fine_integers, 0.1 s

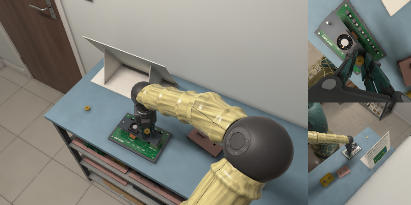R 657 -133 95, -1 0 -100, 29 -96 0, 22. Base. Camera 129 -306 997, 59 15 -79, 22 -98 -3
65695,-13274,9492,31048,4560,-97,2150,0,0,0

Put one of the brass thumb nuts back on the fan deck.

65710,-13295,9062,31275,2141,-99,1658,3,1,3
